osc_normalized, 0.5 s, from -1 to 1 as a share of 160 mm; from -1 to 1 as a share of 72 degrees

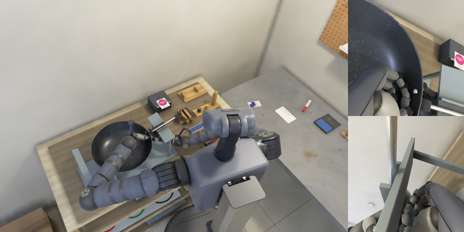R 470 201 161, -21 92 34, 96 27 -12, 0, tips 17 38 105, 19 52 107, 7 44 68, -10 41 61, -22 40 55. L 467 210 166, 17 -82 -54, -67 -50 55, 0, tips 17 -41 105, 21 -50 107, 6 -45 63, -10 -43 56, -22 -42 51. Base. Camera -417 386 1478, 58 -22 -78, -33 -94 2

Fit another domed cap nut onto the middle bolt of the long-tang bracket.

[0.000, 0.000, 0.000, 0.000, 0.000, 0.000, 0.91, 0.000, -0.031, 0.008, -0.005, 0.058, 0.005, 0.000, -0.001, 0.034, 0.001, 0.003, 0.032, 0.001, -0.009, 0.027, 0.000, 0.000, 0.000, 0.000, 0.000, 0.000, 1.00, 0.000, 0.000, 0.000, 0.000, 0.000, 0.000, 0.000, 0.000, 0.000, 0.000, 0.000, 0.000, 0.000, 0.000, 0.000, 0.000, 0.000, 0.000]
